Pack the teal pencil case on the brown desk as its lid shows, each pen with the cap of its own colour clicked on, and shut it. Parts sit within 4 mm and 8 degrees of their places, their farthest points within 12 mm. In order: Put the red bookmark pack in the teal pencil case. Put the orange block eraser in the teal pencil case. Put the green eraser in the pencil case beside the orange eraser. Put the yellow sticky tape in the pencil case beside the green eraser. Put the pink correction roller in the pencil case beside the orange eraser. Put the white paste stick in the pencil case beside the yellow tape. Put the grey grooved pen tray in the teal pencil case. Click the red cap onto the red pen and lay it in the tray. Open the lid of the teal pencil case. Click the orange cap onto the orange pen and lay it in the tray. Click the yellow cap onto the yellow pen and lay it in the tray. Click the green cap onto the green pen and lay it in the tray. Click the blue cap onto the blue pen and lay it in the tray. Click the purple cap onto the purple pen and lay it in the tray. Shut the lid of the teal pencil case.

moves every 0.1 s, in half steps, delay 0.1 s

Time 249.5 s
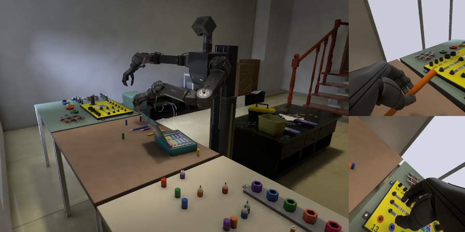C518 R418578664500600500418499442026t513520605i520559606m505558605r491534555l482533550e461540750 L440601614464586537590520540007t513470604i520450605m505451605r492464547l482465543e542578567

R499498508 L495492512479514494500
hold
hold
hold
hold
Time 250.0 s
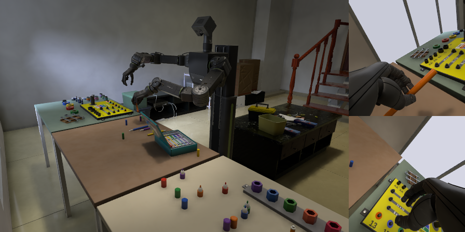C518 R418578666500600500418500443026t513520605i520559606m505558605r491534555l482533550e461540751 L440601615469590531592521532007t513470604i520450605m505451605r492464547l482465543e538576568

B500501501
B502507508
B504520522
B507534539
R507498486501500502500 B508547554
B510556564
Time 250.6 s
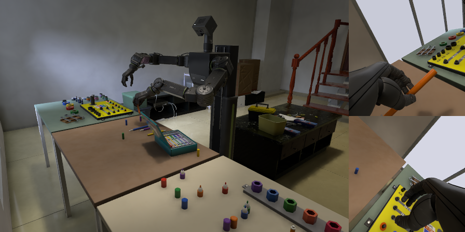C518 R422578645500600500423500436026t513520605i520559606m505558605r491534555l482533550e457540727 L447600597466590528590521539007t513470604i520450605m505451605r492464547l482465543e554576553

B510561569
B510562571
B510560569
B509554562
B508544551
